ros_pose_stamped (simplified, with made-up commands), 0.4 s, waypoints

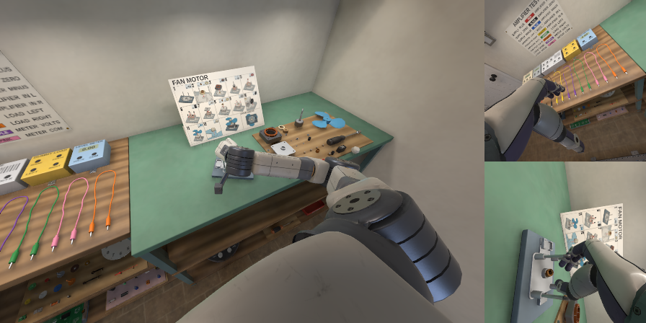R 501 -283 71, 25 -56 -79, 95 28 11, 24, tips 15 27 124, 23 66 126, 6 66 125, -10 40 66, -21 39 59. L 380 400 304, 0 0 -100, -100 0 0, 96, tips 15 12 123, 21 -106 124, 4 -106 125, -13 -107 122, -28 -104 102. Base. Camera 115 -47 531, 55 -40 -73, -59 -81 0
right_pose: {position: {x: 0.5014, y: -0.2830, z: 0.0715}, orientation: {x: 0.582, y: 0.745, z: -0.151, w: 0.288}}
right_gripper: {position: 0.0237}
right_thumb: {thumb_x: 0.0152, thumb_y: 0.0274, thumb_z: 0.1241}
right_index: {index_x: 0.0233, index_y: 0.0664, index_z: 0.1256}
right_middle: {middle_x: 0.0064, middle_y: 0.0659, middle_z: 0.1249}
right_ring: {ring_x: -0.0100, ring_y: 0.0402, ring_z: 0.0662}
right_little: {little_x: -0.0215, little_y: 0.0389, little_z: 0.0594}
left_pose: {position: {x: 0.3803, y: 0.4005, z: 0.3039}, orientation: {x: 0.707, y: -0.707, z: 0.000, w: 0.000}}
left_gripper: {position: 0.0960}
left_thumb: {thumb_x: 0.0151, thumb_y: 0.0120, thumb_z: 0.1231}
left_index: {index_x: 0.0211, index_y: -0.1057, index_z: 0.1242}
left_middle: {middle_x: 0.0040, middle_y: -0.1062, middle_z: 0.1253}
left_ring: {ring_x: -0.0125, ring_y: -0.1069, ring_z: 0.1215}
left_little: {little_x: -0.0281, little_y: -0.1044, little_z: 0.1022}
base: {forward: 0.0000, left: 0.0000, turn_left: 0.000}

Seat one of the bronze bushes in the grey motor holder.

right_pose: {position: {x: 0.5029, y: -0.2827, z: 0.0417}, orientation: {x: 0.581, y: 0.747, z: -0.151, w: 0.288}}
right_gripper: {position: 0.0235}
right_thumb: {thumb_x: 0.0153, thumb_y: 0.0274, thumb_z: 0.1241}
right_index: {index_x: 0.0233, index_y: 0.0665, index_z: 0.1256}
right_middle: {middle_x: 0.0064, middle_y: 0.0660, middle_z: 0.1249}
right_little: {little_x: -0.0206, little_y: 0.0390, little_z: 0.0599}
left_pose: {position: {x: 0.3800, y: 0.4002, z: 0.3037}, orientation: {x: 0.707, y: -0.707, z: 0.000, w: 0.000}}
base: {forward: 0.0000, left: -0.0001, turn_left: 0.000}
